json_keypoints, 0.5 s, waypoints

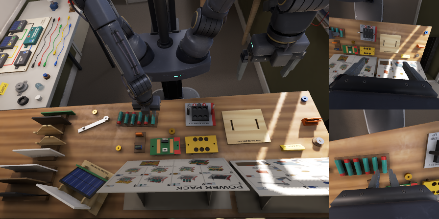R 393 -70 927, -1 0 -100, 7 100 0, 25. L 449 302 1234, 0 0 -100, 0 100 0, 110. Base. Camera 787 77 1659, -49 -10 -87, 0 99 -11
{"right": {"points": [393.9, -70.0, 1046.7, 391.5, -92.5, 926.7, 394.7, -47.6, 926.7]}, "left": {"points": [449.0, 302.0, 1353.7, 448.8, 366.9, 1233.6, 448.8, 236.9, 1233.8]}, "base": [0.0, 0.0, 0.000]}

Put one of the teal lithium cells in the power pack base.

{"right": {"points": [394.6, -69.4, 993.2, 392.9, -91.3, 873.1, 396.4, -46.4, 873.4]}, "left": {"points": [449.3, 302.0, 1353.6, 449.0, 366.9, 1233.6, 449.0, 236.9, 1233.7]}}
